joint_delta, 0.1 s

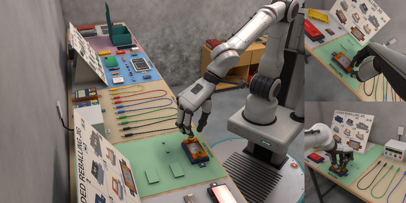R joints 3 -11 119 -26 42 12, 566 -37 71, 1 0 -100, 96 -29 1, 24, tips 21 43 177, 34 89 178, 9 89 178, -14 57 94, -30 55 85. Torso joints 278. Base. Camera 1254 452 721, -59 -61 -53, -70 71 -4

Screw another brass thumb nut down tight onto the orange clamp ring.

R508504498530491462501t500500500i500500500m500500500r500500500l500500500 B500500500
